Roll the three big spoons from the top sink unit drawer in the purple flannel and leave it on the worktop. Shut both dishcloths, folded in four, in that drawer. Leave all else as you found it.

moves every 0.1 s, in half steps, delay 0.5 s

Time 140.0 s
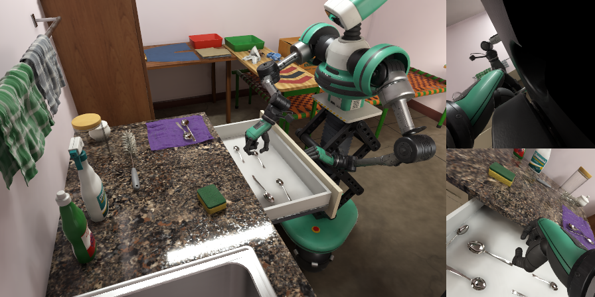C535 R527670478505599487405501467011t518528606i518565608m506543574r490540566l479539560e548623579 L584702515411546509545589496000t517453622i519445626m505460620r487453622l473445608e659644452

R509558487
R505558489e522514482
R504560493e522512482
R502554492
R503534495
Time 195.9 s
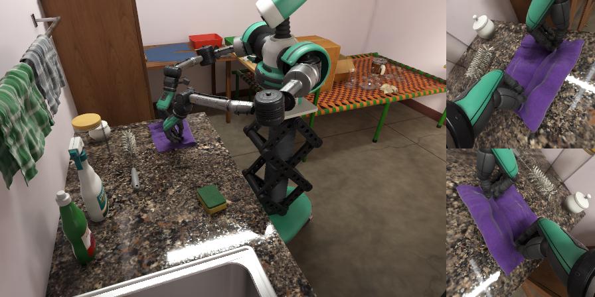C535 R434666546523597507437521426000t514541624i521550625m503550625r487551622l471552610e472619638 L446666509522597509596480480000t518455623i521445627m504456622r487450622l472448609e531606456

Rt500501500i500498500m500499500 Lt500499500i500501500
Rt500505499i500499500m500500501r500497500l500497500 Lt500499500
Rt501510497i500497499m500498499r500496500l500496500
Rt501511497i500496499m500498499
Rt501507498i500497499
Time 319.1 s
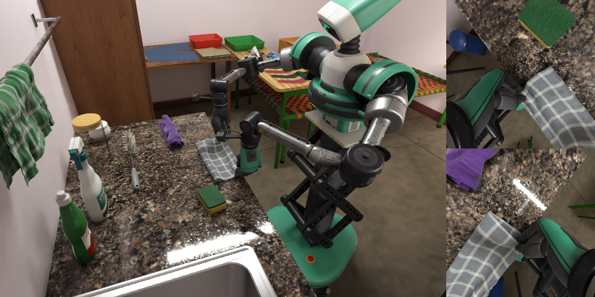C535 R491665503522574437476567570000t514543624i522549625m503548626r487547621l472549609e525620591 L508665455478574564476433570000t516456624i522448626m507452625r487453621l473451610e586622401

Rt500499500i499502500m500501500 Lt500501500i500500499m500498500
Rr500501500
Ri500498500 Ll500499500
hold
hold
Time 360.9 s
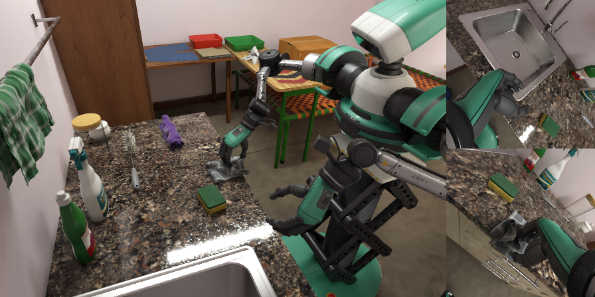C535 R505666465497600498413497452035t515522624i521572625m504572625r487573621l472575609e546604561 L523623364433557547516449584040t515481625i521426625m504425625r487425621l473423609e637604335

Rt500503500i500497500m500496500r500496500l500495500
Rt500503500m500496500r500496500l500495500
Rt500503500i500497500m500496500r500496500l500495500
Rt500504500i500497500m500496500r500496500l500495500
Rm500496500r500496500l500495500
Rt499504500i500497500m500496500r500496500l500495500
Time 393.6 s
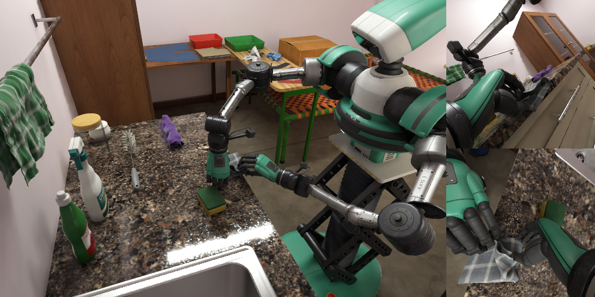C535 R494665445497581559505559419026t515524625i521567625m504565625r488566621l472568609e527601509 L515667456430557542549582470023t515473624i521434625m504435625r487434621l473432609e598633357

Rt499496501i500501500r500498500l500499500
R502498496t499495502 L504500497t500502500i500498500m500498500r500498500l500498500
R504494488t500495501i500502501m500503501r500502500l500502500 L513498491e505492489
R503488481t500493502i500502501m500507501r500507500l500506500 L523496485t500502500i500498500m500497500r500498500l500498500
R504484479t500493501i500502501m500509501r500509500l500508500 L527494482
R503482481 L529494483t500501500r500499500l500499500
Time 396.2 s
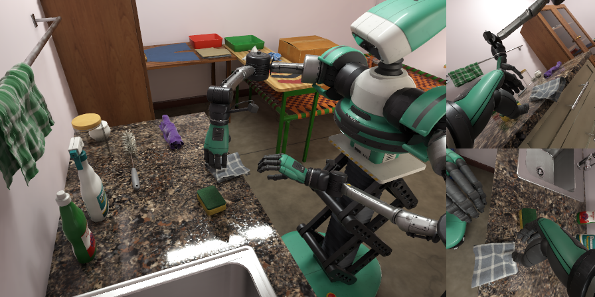C535 R495645442507592538483538409033t515522624i521571626m504571626r488572621l472574609e528594522 L531654436429561535555579473034t515478624i521429625m504429625r487428622l473426609e618620341

R484472505477524493500 L478464455521492497500
R486474506477524493500 L480466456521492497500
R487472504477524493500 L478466455521492497500
R487472504477524493500 L478464455522492496500
R487472504477524493500 L478464455522490496500
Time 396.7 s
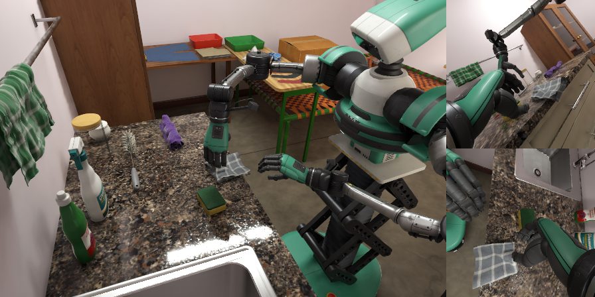C535 R494644442508593535480536409034t515522624i521571626m504571626r488572621l472574609e528595524 L530653434429561535556579476034t515478624i521429625m504429625r487428622l473426609e618619340

R487474504477524493500 L479466453521490497500
R487474504477524493500 L478466455521492497500
R487476504477524493500 L478466455521492497500
R487474504477524493500 L480464456521492497500
R488474505478522491500 L480466456521492497500e509482496
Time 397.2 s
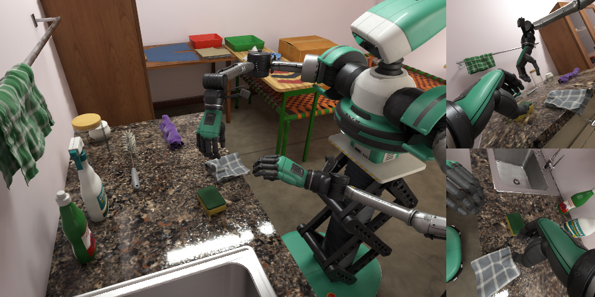C535 R491638443519597514464520409035t515522624i521572626m504572626r487573622l472575609e530596532 L525645424429557541560580493036t515478624i521428625m504428625r487427622l472425609e625615337

R488474505477522493500 L478464455521492497500
R487476504477524493500 L477466457522490496500t500502500i500498500m500498500r500498500l500498500
R487476504477524493500 L476468468522490496500
R489476504477524493500t500498500i500502500m500502500r500502500l501502500e515500528 L475472478521492497500i500498500
R486476502477524493500e514500525 L472472484520492496500
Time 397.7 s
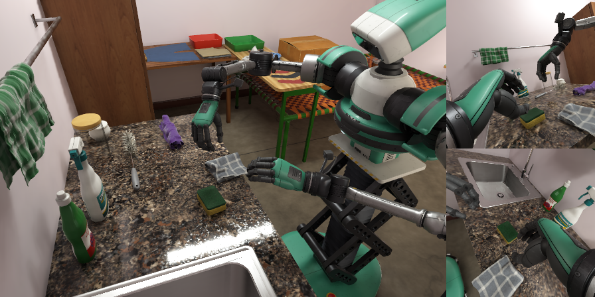C535 R487630443525596485443502418035t515522624i521572626m504572626r487573622l472575609e533598540 L518634411427550547562577516036t515478624i521428625m504428625r487427622l472425609e629612336

R481474497477524493500t500498500i500502500e511500519 L472472484520492496500
R480476495477524493500l500501500 L472474484521492497500
R480474495477524493500 L472474484521490497500
R482474495477524493500 L474474485522490496500
R482476495477524493500 L474472485521492497500
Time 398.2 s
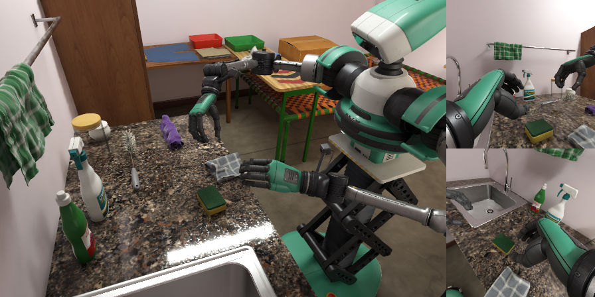C535 R484624443526588460427491433036t515521624i521572626m504573626r487573622l472575609e536599548 L512626401425542550563569535039t514480624i521426625m504426625r487426622l472423609e629609336

R482476495477524493500 L474472485521492497500
R481478493477524493500 L472472484521492497500
R481478493477524493500 L472472484521492497500
R483478494477524493500 L472474484521492495500
R483476494477524493500 L474474485521490495500
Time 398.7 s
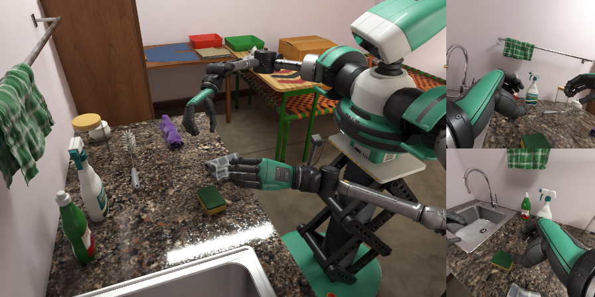C535 R479616441519576438413484453039t515520624i521574626m504574626r487575622l473577609e538600551 L504618397422535552562558553039t514480624i521426625m504426625r487426622l472423609e625609336

R483476494477524493500 L474470485521490497500
R484474492477524493500 L474472485521492497500
R482476491477524493500 L472474484521492497500
R482476491477524493500 L472472484521492497500e478510509
R483476489477524493500 L473472487522492496500e477514511
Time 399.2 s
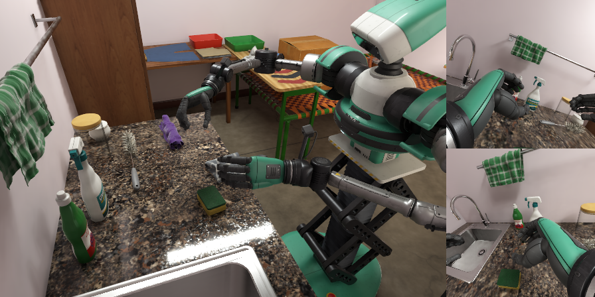C535 R473610439508560420404482477039t515520624i521574626m504574626r487575622l473577609e539600553 L497611393420527553559544567039t514480624i521426625m504426625r487426622l472423609e620608337

R484476492477524493500 L474474485522492496500
R485476490477524493500 L472472484520490496500
R482476491477524493500e490522475 L474472485520490496500e472504511
R483476489475524492500e489520472 L473472487521492497500e473512513
R483476489475524492500 L472474484522492496500
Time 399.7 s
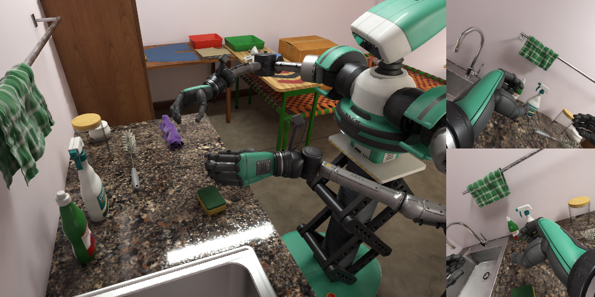C535 R468603437492542410401486502039t515520624i521574626m504574626r487575622l473577609e539603551 L489603389416519551555528579039t514480624i521426625m504426625r487426622l472423609e614608339

R483474489477524493500 L472472484522492496500
R482476491477524493500 L474470485521492497500
R485476490479522494500 L475474487519492498500
R492486494486514497500 L484484492513494497500
R496494498494506499500 L495494497
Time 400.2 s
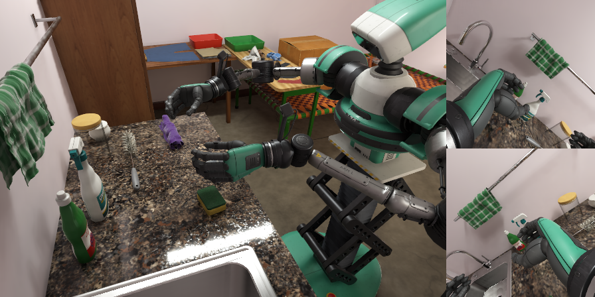C535 R462596435474523406403496526039t515520624i521574626m504574626r487575622l473577609e536609545 L482596385413513548549510586039t514480624i521426625m504426625r487426622l472423609e607610342

hold
R502498501
hold
B504502500
B510505500
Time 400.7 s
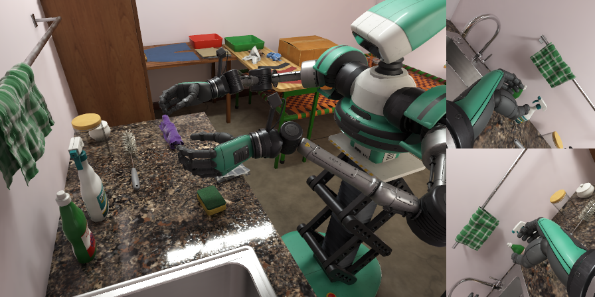C535 R458590432457507410410507543039t515520624i521574626m504574626r487575622l473577609e533614536 L475590381411508544544493590039t514480624i521426625m504426625r487426622l472423609e601609345

B517509500
B523512501
B529514501
B533516501
B536518501
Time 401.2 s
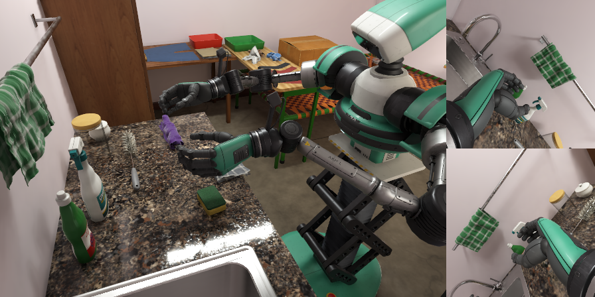C535 R458589433457507410410508544039t515520624i521574626m504574626r487575622l473577609e533615536 L475589381410508544543492590039t514480624i521426625m504426625r487426622l472423609e600609344

B536519501
B536518501
B534517501
B531515501
B526513500
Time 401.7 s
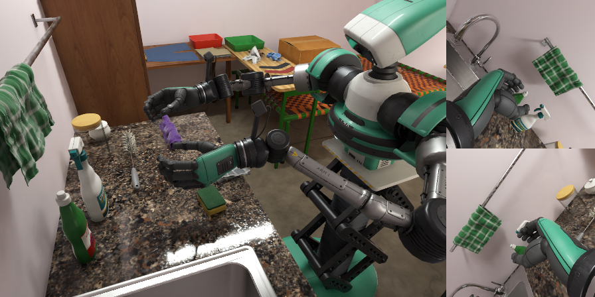C535 R449589423457507410410508543039t515520624i521574626m504574626r487575622l473577609e523615525 L467590372410508544543492590039t514480624i521426625m504426625r487426622l472423609e590609334

B520510500
B513507500
B506503501
hold
hold
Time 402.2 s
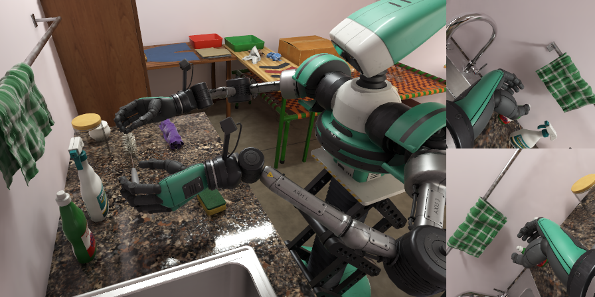C535 R433590406457507410410508543039t515520624i521574626m504574626r487575622l473577609e508615510 L451590355410508543543492590039t514480624i521426625m504426625r487426622l472423609e577609319

hold
hold
hold
R479498494 L477498497
R459496488501500498500 L455496500501500498500
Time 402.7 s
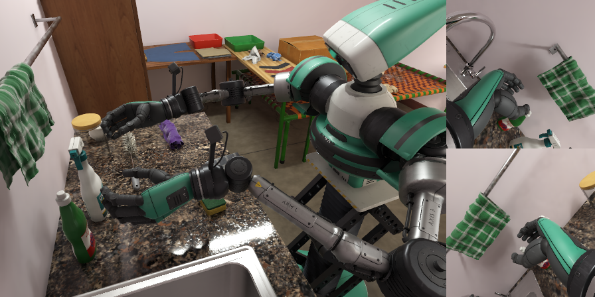C535 R428590400458507410410508543039t515520624i521574626m504574626r487575622l473577609e504615505 L446590349410508543543492590039t514480624i521426625m504426625r487426622l472423609e572609314

R446496486 L444494501
R446498486501500498500 L442496500501500498500
R449498486501502498500e488482467 L443496498501500498500e459486529
R450494484501502498500 L445494497501500498500e461482529
R449494486501502498500 L446494495e459484533
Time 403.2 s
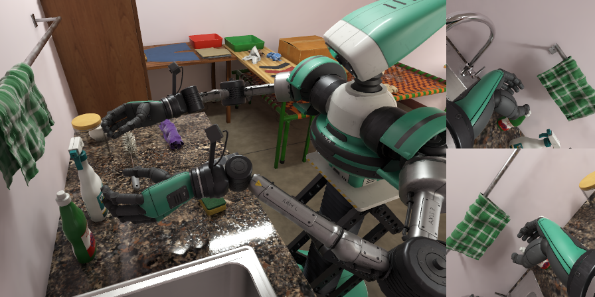C535 R427590401457507410410508543039t515520624i521574626m504574626r487575622l473577609e503614504 L445590350410508543543492590039t514480624i521426625m504426625r487426622l472423609e571609315

R449496486503500499500 L445496494501500498500
R450498484503500499500 L444498492
R451498482 L445498488
R452498480 L447500485
R454496481 L450498484
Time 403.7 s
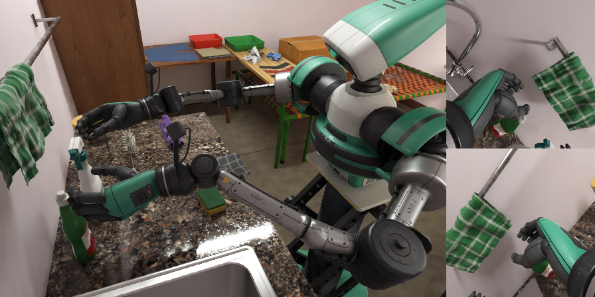C535 R413589397457509410410509543039t515520624i521574626m504574626r487575622l473577609e500611495 L430588350411509544543491590039t514480624i521426625m504426625r487426622l472423609e560606323

R471498490 L469498491
R490498497 L490498497
hold
hold
hold
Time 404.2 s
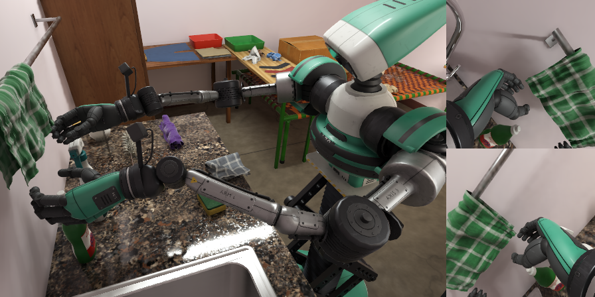C535 R401589393458510410410510543039t515520624i521574626m504574626r487575622l473577609e498606483 L416588348411509544543490590039t514480624i521426625m504426625r487426622l472423609e549603333

hold
R502494501 L500492500
R504484502 L502482501498498499500
R503478504498502499500 L503476504e500482500
R505478503 L504478504
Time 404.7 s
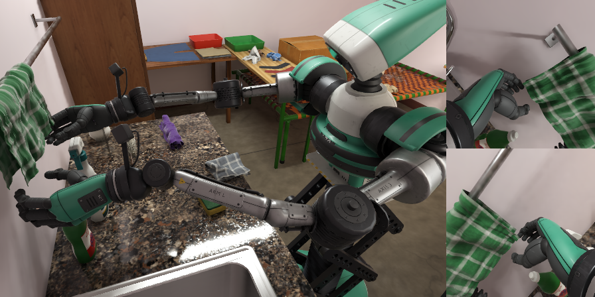C535 R396589391458510410410510543039t515520624i521574626m504574626r487575622l473577609e498604478 L411588346411509544543490590039t514480624i521426625m504426625r487426622l472423609e546601337

R506478501 L505480503
R507480504 L507482504
R507482504 L508480502
R507482504e500488509 L508480502
R507480504 L507478504
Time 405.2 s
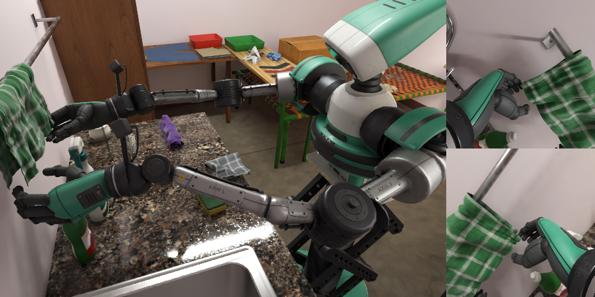C535 R396586391457510410411510544039t515520624i521574626m504574626r487575622l473577609e498603479 L411585346410510543542490590039t514480624i521426625m504426625r487426622l472423609e546599337

R507480504 L507480504
R504488500 L504488502
hold
hold
hold
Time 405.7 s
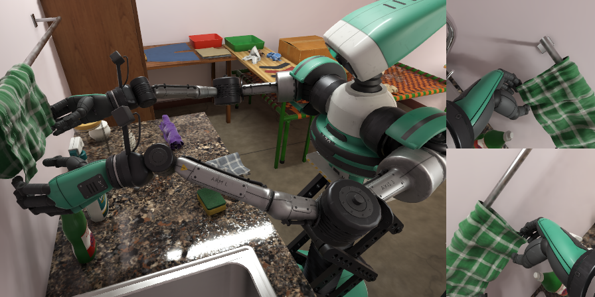C535 R398581392457510410411511544039t515520624i521574626m504574626r487575622l473577609e498601480 L413581347410510543542490590039t514480624i521426625m504426625r487426622l472423609e547597336

hold
hold
hold
R506504501 L504500502
R510508503 L505500503
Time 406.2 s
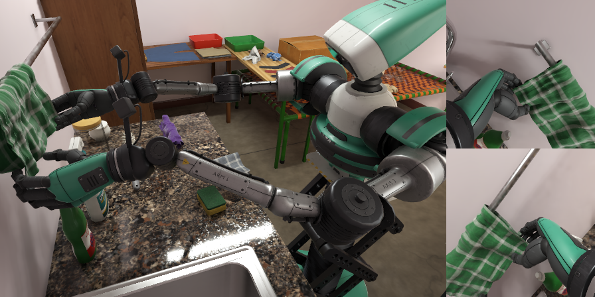C535 R398579392457510410411510544039t515520624i521574626m504574626r487575622l473577609e498600480 L414578347410510543542491590039t514480624i521426625m504426625r487426622l472423609e547596336

R511508505502498501500 L506500501
R513506506 L505500503
R513502506 L505500503501502498500
R513498505 L506500501
R513494505 L506498501502500501500
R513494505 L505500503
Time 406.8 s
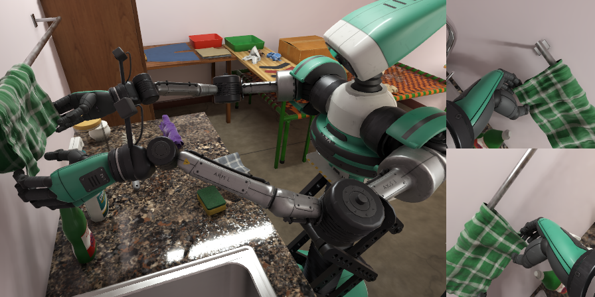C535 R400580392457510410411510544039t515520624i521574626m504574626r487575622l473577609e498601481 L414578348410510543542491590039t514480624i521426625m504426625r487426622l472423609e547596336

R510496503
L502498501
L502498501
hold
hold
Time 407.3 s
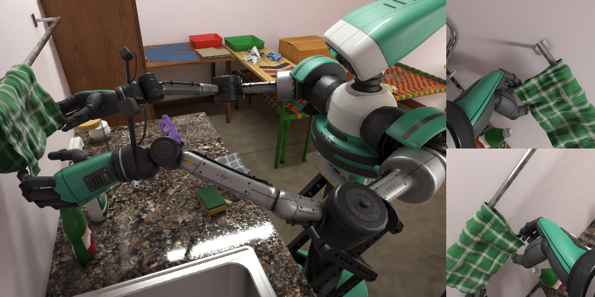C535 R403580393458510410410510543039t515520624i521574626m504574626r487575622l473577609e498603485 L415578348411510544543490590039t514480624i521426625m504426625r487426622l472423609e548597334

hold
hold
hold
hold
hold
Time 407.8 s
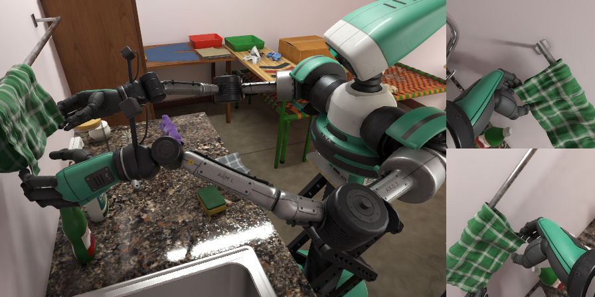C535 R404580394458510410410510543039t515520624i521574626m504574626r487575622l473577609e498603486 L416578348411510544543490590039t514480624i521426625m504426625r487426622l472423609e549597334

R504500502 L506502501
R506502501 L510502503
R508504502 L512504504
R508502502499500502500 L513504505
R507502504 L513504505
R508504502 L512504504
R510504503 L512504504498500499500
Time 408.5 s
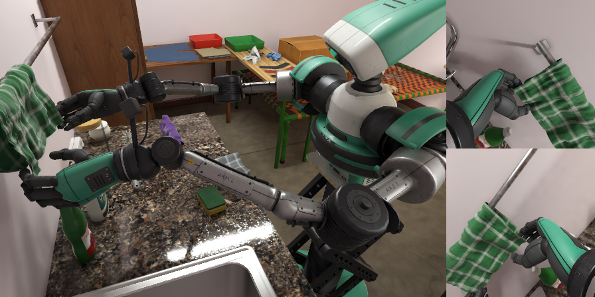C535 R404580394458510410410510543039t515520624i521574626m504574626r487575622l473577609e498603486 L416578348411510544543490590039t514480624i521426625m504426625r487426622l472423609e549598334

R510502503 L513502505
R509500504 L513500505e510498489
R510498503 L513500505e510498489
R508498502 L513498505e510498489
R508500502 L512500504
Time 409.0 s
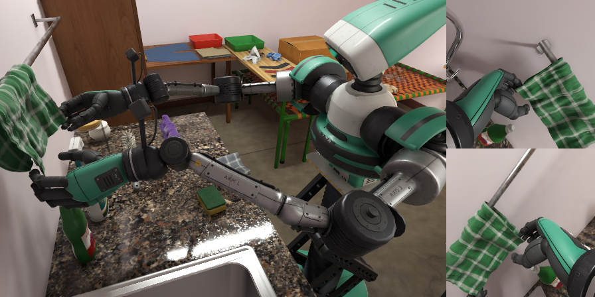C535 R405580394457509410410509543039t515520624i521574626m504574626r487575622l473577609e498605488 L419579349411510544543490590039t514480624i521426625m504426625r487426622l472423609e551599331

hold
R502500501 L502500501
hold
hold
hold
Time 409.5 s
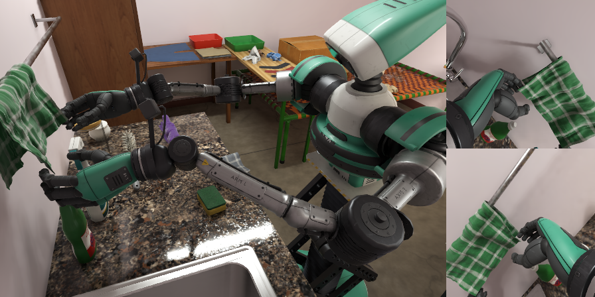C535 R408581395457510410410509543039t515520624i521574626m504574626r487575622l473577609e498605490 L423580350411510543543490590039t514480624i521426625m504426625r487426622l472423609e553599328

hold
L502498501
L501498503
hold
hold
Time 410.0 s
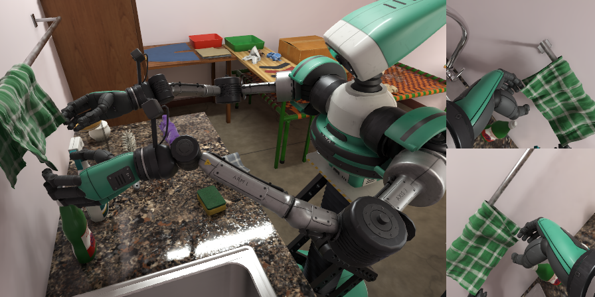C535 R409581395457510410410509543039t515520624i521574626m504574626r487575622l473577609e498606490 L423580351411510543543490590039t514480624i521426625m504426625r487426622l472423609e554600328

hold
hold
hold
hold
hold
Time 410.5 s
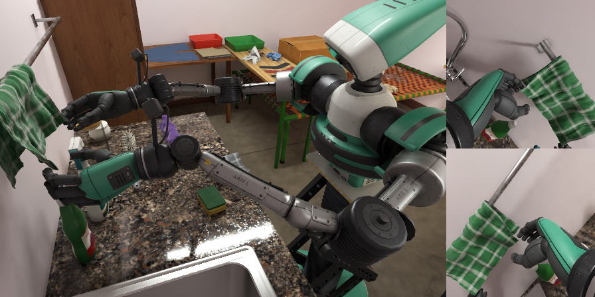C535 R408581395457510410410509543039t515520624i521574626m504574626r487575622l473577609e498606490 L423580351411510544543490590039t514480624i521426625m504426625r487426622l472423609e554600328

hold
hold
hold
hold
hold
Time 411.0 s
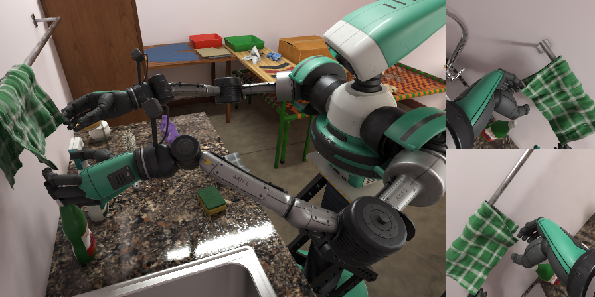C535 R409581395457510410410509543039t515520624i521574626m504574626r487575622l473577609e498606490 L423580351411510544543490590039t514480624i521426625m504426625r487426622l472423609e554600328

hold
hold
hold
hold
hold
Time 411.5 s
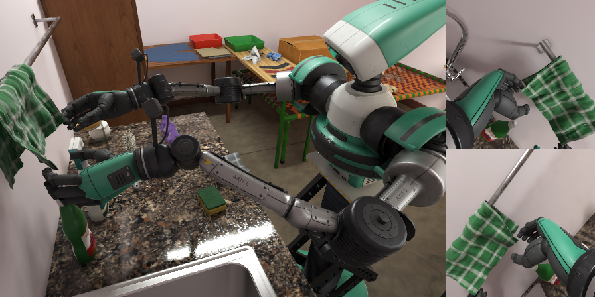C535 R409581395457510410410509543039t515520624i521574626m504574626r487575622l473577609e498606490 L423580351411510544543490590039t514480624i521426625m504426625r487426622l472423609e554600328

hold
hold
hold
hold
hold
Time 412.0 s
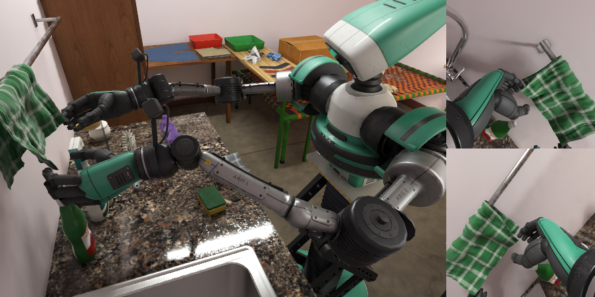C535 R409581395457510410410509543039t515520624i521574626m504574626r487575622l473577609e498606490 L423580351411510544543490590039t514480624i521426625m504426625r487426622l472423609e554600328

R495500497 L495500497
R487500495500502500500e498490490 L487500495
R484500492 L482500495499500502500
R482498491 L482500495
R483498494 L482500495
R483498494 L483500494502500501500
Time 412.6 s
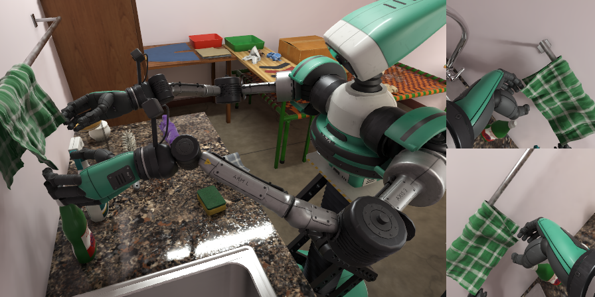C535 R408581395457510410410509543039t515520624i521574626m504574626r487575622l473577609e498606490 L423580351411510544543490590039t514480624i521426625m504426625r487426622l472423609e554600328

R483498494498500499500 L482498495
R483498494 L483498494
R486494493 L485496495
R487492494 L488494496
R495488497 L494488499
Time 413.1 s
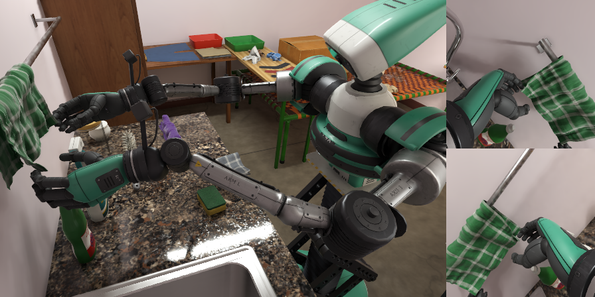C535 R404581393457510410411509544039t515520624i521574626m504574626r487575622l473577609e498604486 L419580350411510544543491590039t514480624i521426625m504426625r487426622l472423609e551599331

R500486500 L499484502
R502488501 L502486501
R502494501
hold
hold
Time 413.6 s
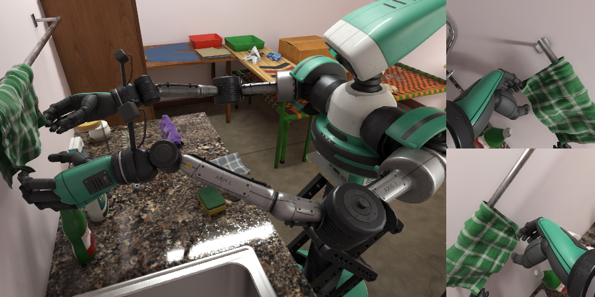C535 R400580391457509410411510544039t515520624i521574626m504574626r487575622l473577609e498602482 L414579348411509544543490590039t514480624i521426625m504426625r487426622l472423609e548598335

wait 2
Rt500505500i500494500m500494500r500495500l500496500 Lt501495500i500504500m500505500r500505500l500506500
hold
Ri500494500m500494500r500495500l500496500 Li500504500r500505500
Rt500504500i500494500m500494500r500495500l500495500 Lt500496500i500504500m500505500r500505500l500505500
Rt500503500i500494500m500494500r500495500 Lt500497500i500504500m500505500r500505500l500505500
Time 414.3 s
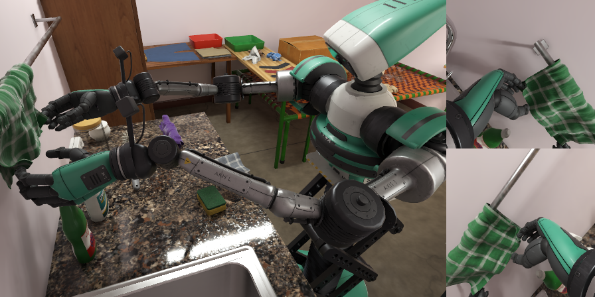C535 R400579391457509410411510544039t515520624i521574626m504574626r487575622l473577609e498601481 L414577348411509544543490590039t514480624i521426625m504426625r487426622l472423609e548597335

Rt500504500i500494500m500494500r500495500l500495500 Lt500497500i500504500m500505500r500505500l500505500
Rt500504500i500494500m500494500r500495500l500495500 Lt500496500i500504500m500505500r500505500l500505500
Rt500504500i500494500m500494500r500495500l500495500 Li500504500m500505500r500505500l500505500
Rt500504500i500494499m500494499r500495500l500495500 Lt500496500i500504500m500505500r500505500l500505500
Rt500504500i500494499m500494499r500495500l500494500 Lt500496500i500504500m500505500r500505500l500505500
